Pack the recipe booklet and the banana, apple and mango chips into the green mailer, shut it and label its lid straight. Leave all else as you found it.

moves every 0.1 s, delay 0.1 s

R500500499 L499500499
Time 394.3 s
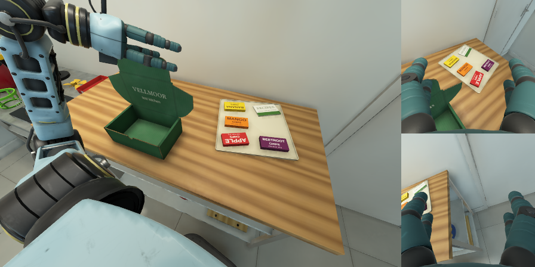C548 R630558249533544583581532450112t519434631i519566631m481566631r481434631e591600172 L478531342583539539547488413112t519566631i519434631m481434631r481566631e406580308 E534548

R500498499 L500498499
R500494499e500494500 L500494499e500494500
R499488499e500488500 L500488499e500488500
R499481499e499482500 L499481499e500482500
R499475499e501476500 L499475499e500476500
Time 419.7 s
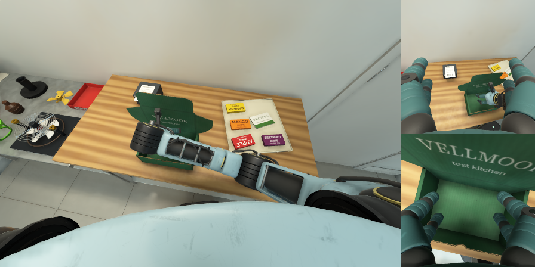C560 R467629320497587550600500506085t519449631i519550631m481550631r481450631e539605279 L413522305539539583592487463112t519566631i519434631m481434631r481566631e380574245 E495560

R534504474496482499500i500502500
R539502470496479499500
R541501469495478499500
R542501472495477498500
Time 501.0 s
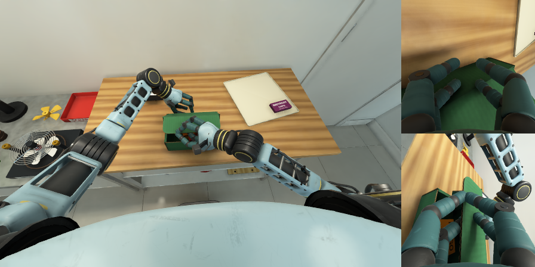C560 R485607315416535543494417556000t519492632i519502629m481514632r481499630e595606256 L485636361559581503581441500022t519519631i519481631m481481631r481519631e430591287 E495560

R499491506488503499500t499527485i500475482m500461477r500527480 Lm500501500
R499485509484503499500t499527484i500474480m500460475r500528478
R499482511483503499500i500473479m500459474r500529477
R499481514481502499500t499528483i500472478m500459474r500530476
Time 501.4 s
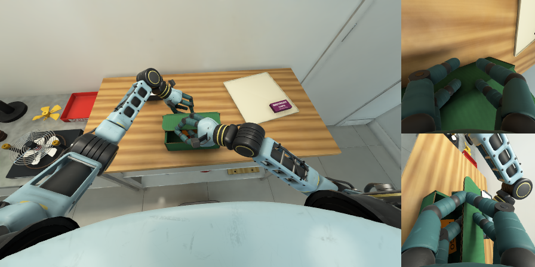C560 R485603316417540540495424565000t520493632i519502629m481513632r481499630e593607258 L485636361559581503581441500022t519519631i519481631m481481631r481519631e430592286 E495560

R499481515480502499500t499528483i500471477m500459473r500531474
R499481517480502498500t499528483i500469476m500458472
R499482516481501498500i500469476
R499488511486501498500t499519488i500477484m500467480r500523482
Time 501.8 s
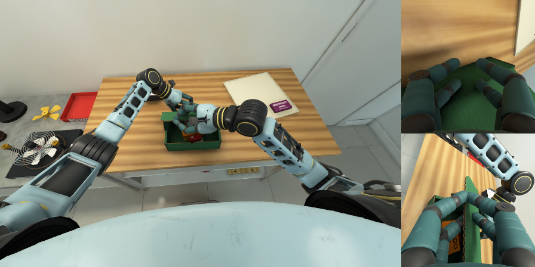C560 R485597319418547533495437578000t520494631i519504629m481512632r481499630e588607268 L485636360559581503581441500022t519519631i519481631m481481631r481519631e430592286 E495560

R500494506t499503496i500495496m500487493r500504495
Rt499492500i500509501m500502499r500489500
Rt499491501i500511502m500504500r500487501 Lr500499500
Rt499492501i500510502m500505500r500488501
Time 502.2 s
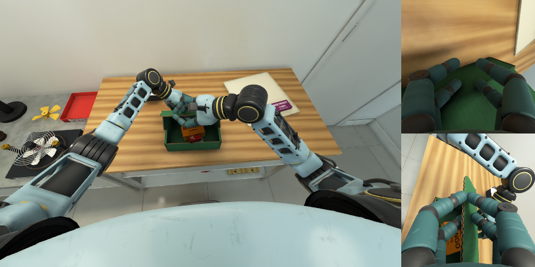C560 R484594322419552527494447585000t520490630i519507629m481511631r481492630e585606274 L485636360559581502581441500022t519519631i519481631m481482631r481520631e430592285 E495560

Rt498494501r500493501
Rm500502500r500498500
R500499498t498497501r500501500 Lm500499499
R500495493501500500500
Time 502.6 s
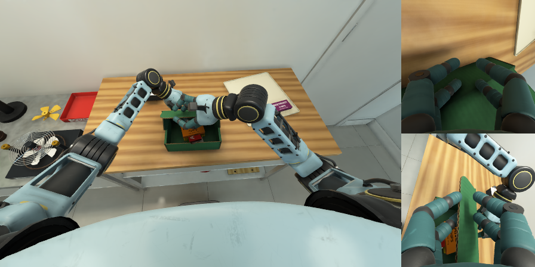C560 R484594322419552527494447585015t519484631i519515631m481515631r481484631e584606274 L485636360559581502581441500022t519519631i519481631m481482631r481520631e429592285 E495560

R501491488502500500500t499499500
R501488483t500501500
R501487482502500500500t501502500 Lm500500501
R500486481502500500500t501502500 Lr500498500
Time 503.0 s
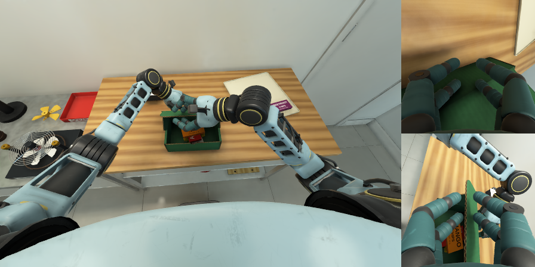C560 R485591319419552528494446584017t518483631i519515631m481515631r481485631e585606273 L485636359559581502581441500022t519519631i519481631m481481630r481519631e429592285 E495560

R500487483
R500490487
R500495493501500501500
Lr500499500
